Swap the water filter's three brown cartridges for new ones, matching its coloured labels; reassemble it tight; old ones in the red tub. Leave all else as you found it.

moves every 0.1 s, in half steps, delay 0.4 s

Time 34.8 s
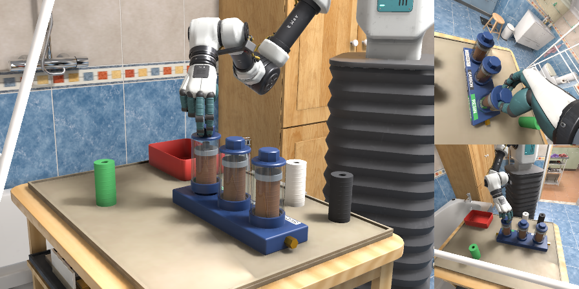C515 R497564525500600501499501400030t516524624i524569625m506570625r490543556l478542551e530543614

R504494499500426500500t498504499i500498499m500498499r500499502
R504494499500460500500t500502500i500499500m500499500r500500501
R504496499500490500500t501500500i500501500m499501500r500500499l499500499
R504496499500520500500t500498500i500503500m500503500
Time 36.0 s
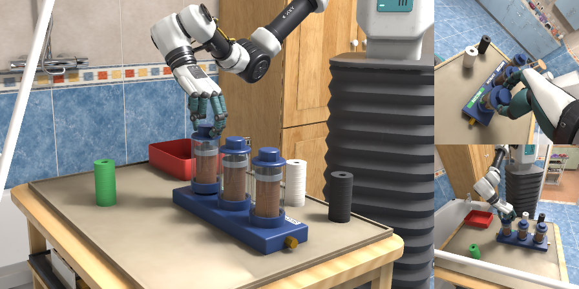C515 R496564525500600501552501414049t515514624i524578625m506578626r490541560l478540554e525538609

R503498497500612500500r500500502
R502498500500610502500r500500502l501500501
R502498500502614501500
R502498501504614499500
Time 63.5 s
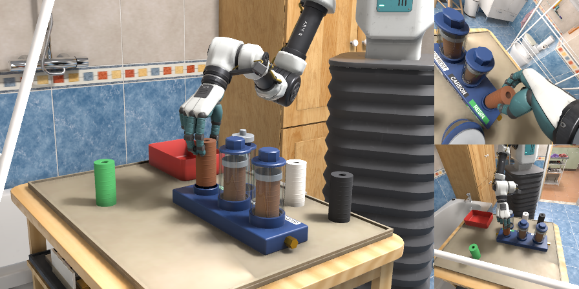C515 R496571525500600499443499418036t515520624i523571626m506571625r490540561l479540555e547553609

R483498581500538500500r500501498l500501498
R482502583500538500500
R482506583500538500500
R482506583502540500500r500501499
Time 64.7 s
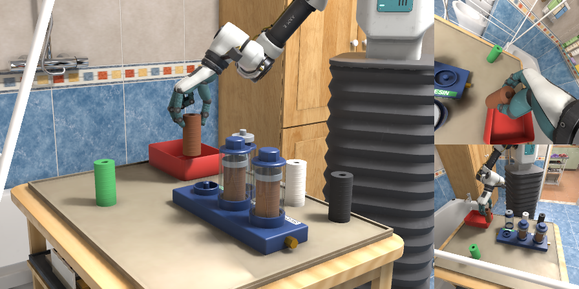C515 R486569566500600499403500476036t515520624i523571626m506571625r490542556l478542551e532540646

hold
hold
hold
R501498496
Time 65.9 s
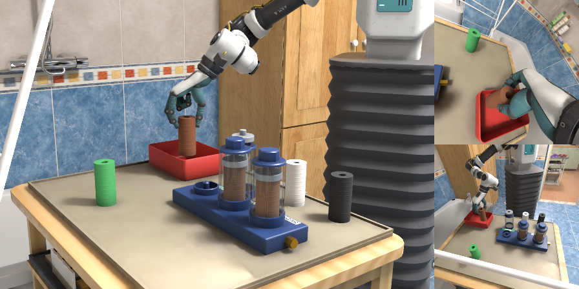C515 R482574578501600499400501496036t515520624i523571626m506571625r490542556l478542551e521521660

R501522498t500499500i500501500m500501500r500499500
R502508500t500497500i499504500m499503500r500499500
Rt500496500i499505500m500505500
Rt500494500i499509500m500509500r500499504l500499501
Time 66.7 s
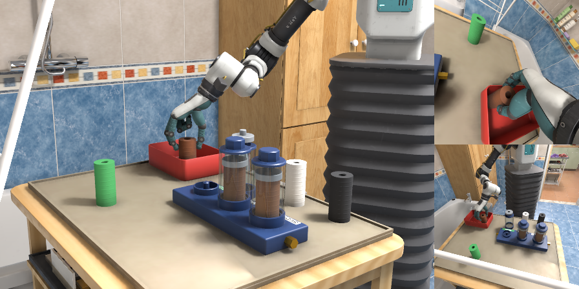C515 R482588578501600498400501496045t515515625i523575626m506575626r490542556l478541551e536539656

R500458498l500500502
R499446496500496500500r499500502
R490446484500492500500l500500502
R475456467500490500500r500500501
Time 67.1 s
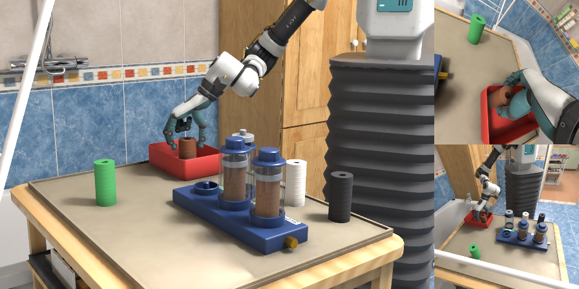C515 R482587578501600498400501496055t515512625i524581626m506581626r491540563l479539557e536539656

R455470445500488500500
R440486427502484501500
R433496414502480501500
R430504411500478502500
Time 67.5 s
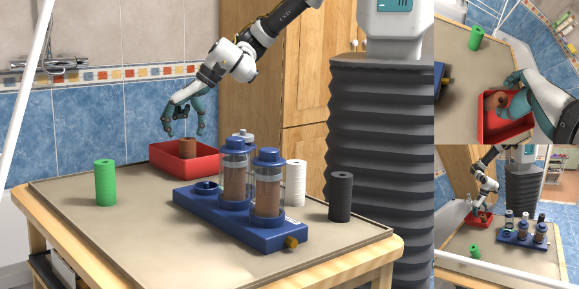C515 R481577576501600498400501492058t515510625i524583626m506583626r490540566l479539559e527530658

R428504411500480502500
R426506412500480502500
R428506413500480502500
R429506415501480504500
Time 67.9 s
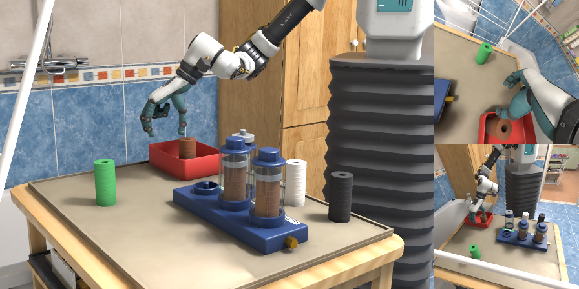C515 R468575562502600499402501481059t515510625i524583626m506583626r490541566l479539560e528538642

R431506416499480504500
R435506424499482502500
R447504437500486502500
R463500454500490502500
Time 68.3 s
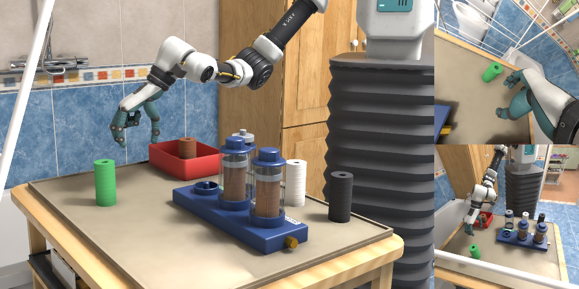C515 R451577542502600500406501466059t515510625i524583626m506583626r490541566l479539560e527540611

R478498471499492504500
R491498490
hold
hold
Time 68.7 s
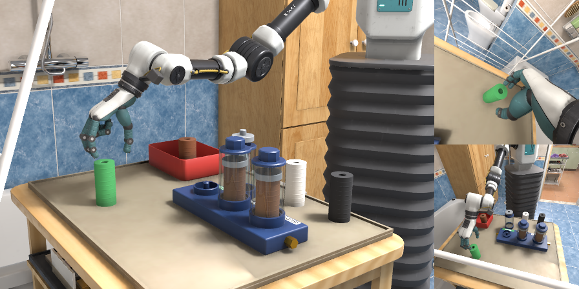C515 R441579530502600500410502457059t515510625i524583626m506583626r490541566l479539560e525533594

hold
hold
hold
hold
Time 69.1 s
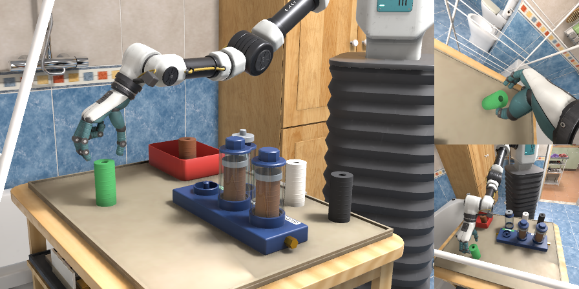C515 R439579527500600500411500454059t515510625i524583626m506583626r490541566l479539560e524528588

R505494505
hold
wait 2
R502510501
R503524503t500504500i500496500m500495500
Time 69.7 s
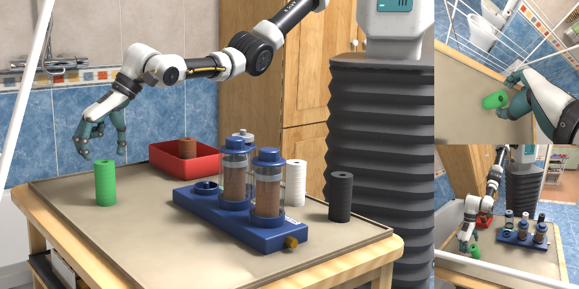C515 R439579528500600500411500454059t515510625i524583626m506583626r490541566l479539560e525529589

R503536503
R502536501500500500500t500505500i500496500m500494500
R504530501t500504500i500494500m500494500
R504520501t500504500m500494500
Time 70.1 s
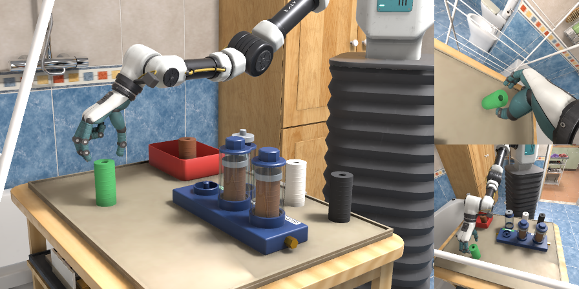C515 R439581528500600500411500454058t515510625i524583626m506583626r490541566l479539560e525529588

Rt500504500i500494500m500494500
Rt500504500i500493500m500494500
Rt500501500i500493500m500497500
Rt500500499i500493499m500500499
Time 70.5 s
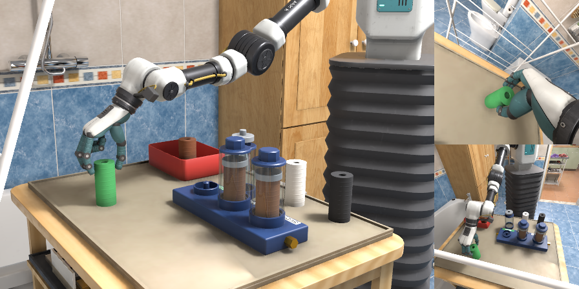C515 R439588528500600500411500454046t515515625i524577626m506576626r490541566l479539560e525528586

Rt501516497i499492498m500492497r500500499l500500499
Rt503533491i498487496m500485494r500500497l501500497
Rt503533491i498488496
Ri498486496m500484495r500500497
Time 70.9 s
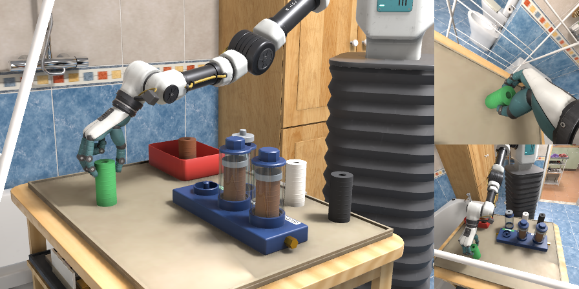C515 R439589528500600500411500454040t515515625i524570626m506571626r490541566l479539560e525528585

Rr500500497l501500498
Rl500500498
Rm499484494r500500497l500500498
Rr500500497l500500498
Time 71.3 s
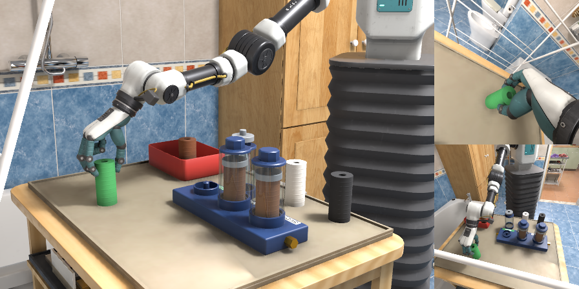C515 R439589528500600500411500454035t515519624i524569625m506570625r490540563l479539557e525528585

hold
R503488503r499501497l500501498
R505474503
R515460500
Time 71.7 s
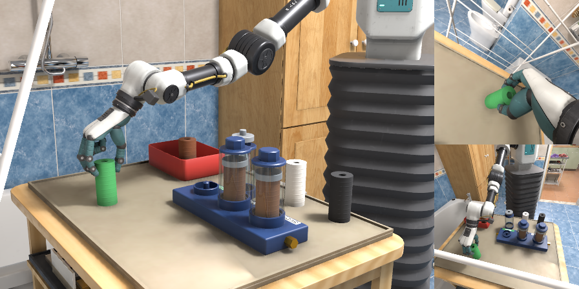C515 R439589528500600500411500454035t515519624i525569625m506570625r491540560l479539554e525528585

R535450499r500501499l500501499
R562448499t503532490i497485495m499483493
R586452499t503536488i497483495m499481492r500501499l500501499
R602458497t504540486i497481494m499479491r500501499
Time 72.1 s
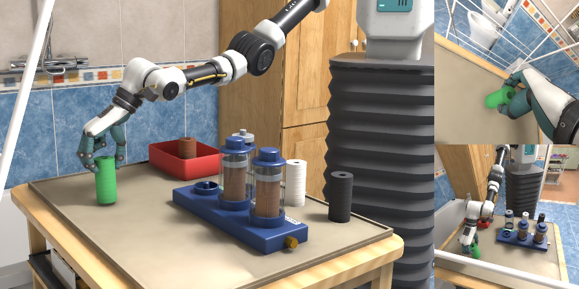C515 R439586528500600500411500454035t515519624i525569625m506570625r490541557l479540552e525528586

R608464495t504542484i497480493m500478491
R610468495r500501499
R610472495
R610472495
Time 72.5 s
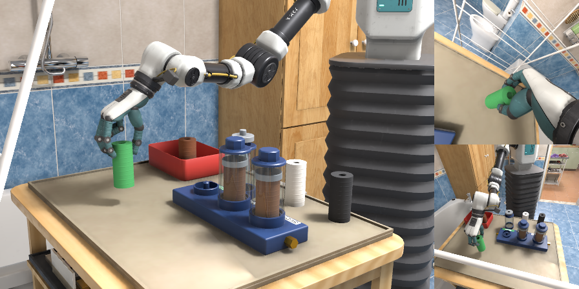C515 R451577528499600500411499454035t516519624i524569625m505570625r490542556l478542551e529537595

R610474495
R604480494
R594492495
R575504495
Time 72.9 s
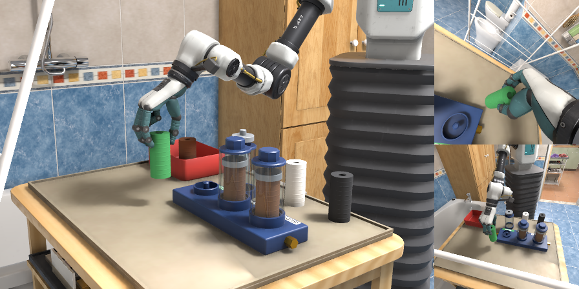C515 R476571526499600500411499454035t516520624i523569625m506570625r490543556l478542551e542548601

R547516498
R522516498
hold
hold
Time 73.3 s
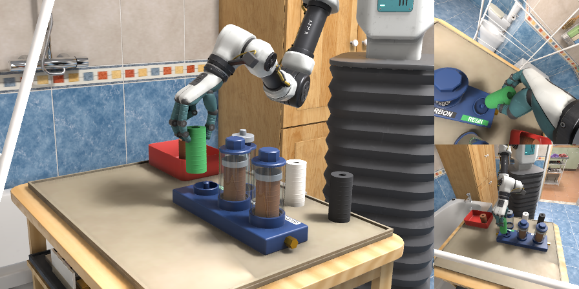C515 R492569525500600500411499454034t516520624i523569625m506570625r490543556l478542551e552552599

hold
Rt503541484i498480494
hold
hold
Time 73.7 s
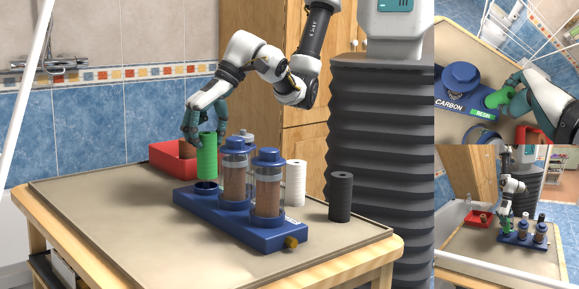C515 R496572525500600500411500454034t516520624i523569625m506570625r490543556l478542551e558554599

R502498500
hold
hold
hold
R503506497502500501500
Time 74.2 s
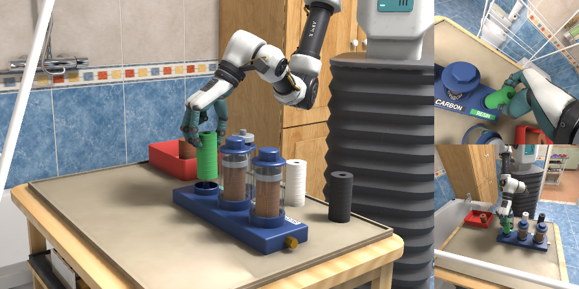C515 R496572525500600500411500454034t515520624i524568625m506570625r490543556l478542551e558554599

R502518493505500505500
R503526495
R503528497
R504530501
R505534503
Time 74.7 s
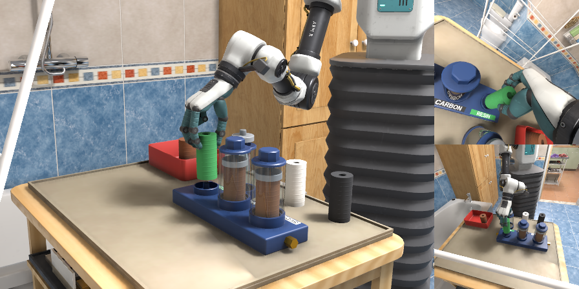C515 R496573525500600501411500454034t515520624i524568625m506570625r490543556l478542551e559554598

R503538503
R502536501
R502526501
hold
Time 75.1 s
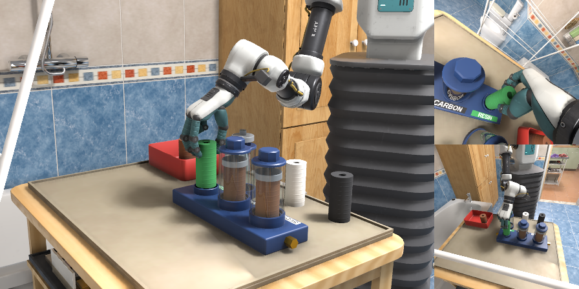C515 R496578524497600502411498454034t515520624i524568625m506570625r490543556l478542551e561555599

R504510501
R504502501
R504496501
R504492501
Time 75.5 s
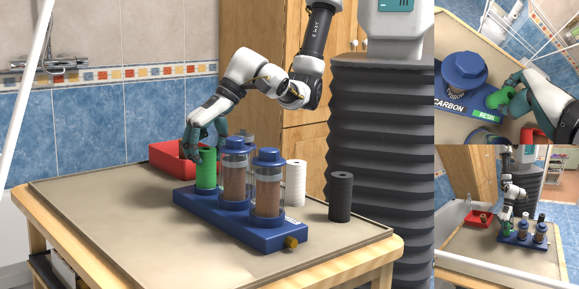C515 R496581524497600501411498454034t515520624i524568625m506570625r490543556l478542551e561555599

R504492501
hold
hold
R504494501t502522495i498490497m500488496
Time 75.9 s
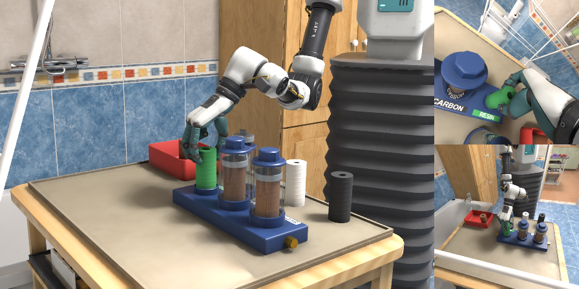C515 R496581524498600502411499454034t515520624i524568625m506570625r490543556l478542551e561555599

R502496501t500499500i500499500m500499500
Rt500498500i500502500m500502500
R502496501t500496500i500504500m500504500
Rt500492500i500511500m500510500r500499502l500499501
R502494500t500491499i499515499m500514499r500498506l500500503
R502492500t500495500i499510500m500508500r500499504l500499503
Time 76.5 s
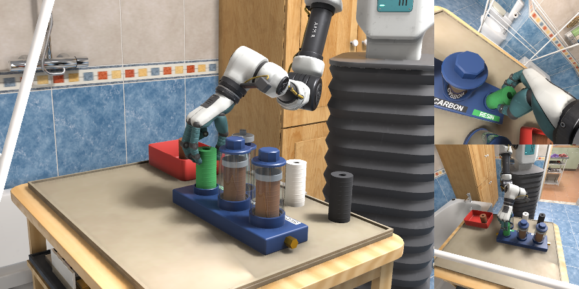C515 R496581524498600502411499454036t515519624i524569625m506571626r490543556l478542551e561555599

R502490500m500503500r500497504l501498506
R502482501t500498500i500503500m500502500r500499505
R502468501l500500503
R504450501500494500500l500500502
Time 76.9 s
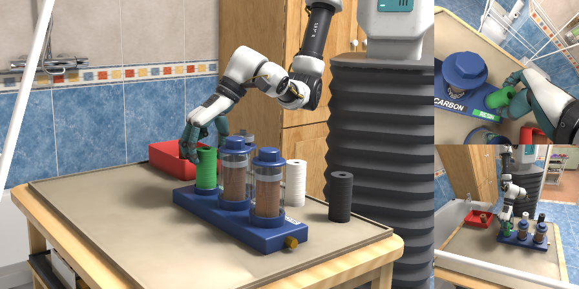C515 R496580524498600502411499454054t515511624i524579626m506581626r490542558l478541552e561555599

R507436504500488500500r500500502
R518434514500484500500
R532442527500480498500r500500501
R553462544500476498500
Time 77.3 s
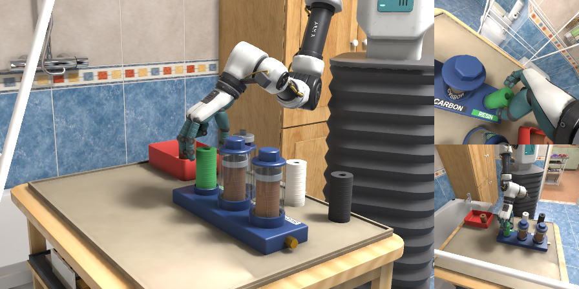C515 R496576524498600502411499454063t515508624i524586625m506586625r490540564l478540558e560555598

R569476561498472499500
R576490565499472496500
R569496559499476496500
R555500544500482498500
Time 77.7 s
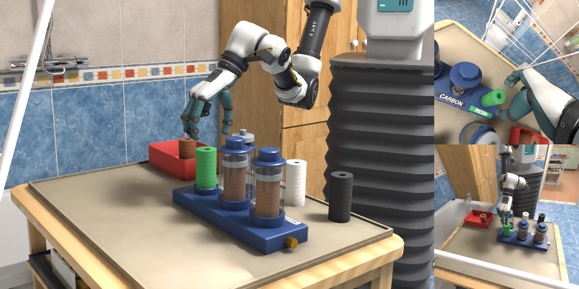C515 R499566527498600502416499445064t515508624i524587625m506586625r490540566l478539559e558554599

R536500528500488498500
R520500513
hold
R504498499500498500500
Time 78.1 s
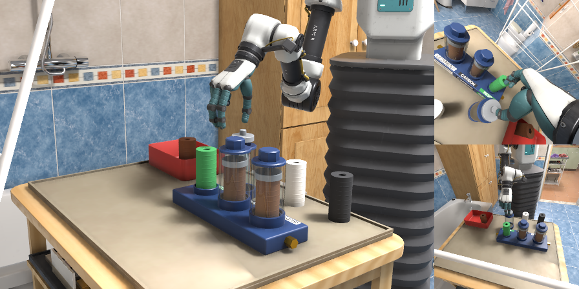C515 R514563540499600500429500430064t514507624i524587625m506586625r490540566l478539559e565559615

hold
R502498500
hold
R502506500
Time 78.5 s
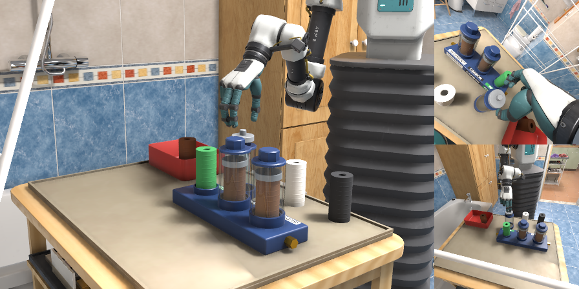C515 R518563543500600500432500427064t514507624i524587625m506586625r490540566l478539559e566559618

R501518498
R501530498
R502536500
R502536500t500507501i500494500m500495500
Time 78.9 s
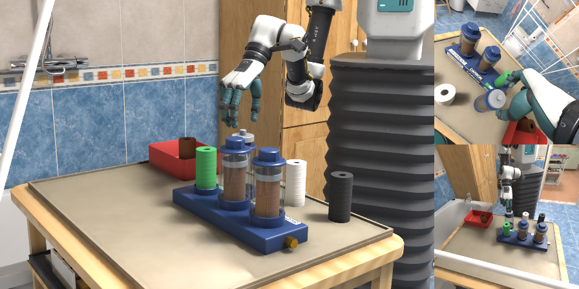C515 R518563543500600500432500426064t515507624i524587625m506586625r490540566l478539559e566559619

R502526500
R502516500m500495500
Rt500504500i500495500m500495500
Rt500503500i500495500m500495500
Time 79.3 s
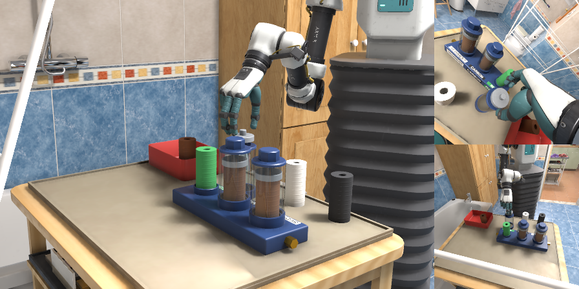C515 R517570543500600500432500426064t514508624i524586625m506586625r490540566l478539559e568560622

Rt500503500i500495500m500495500
Rt501500500i499500500m501500500
Rt501514498i499494500m500494499r500501499l501500499
Rt502529493i499487498m500488496r500500497l501500497
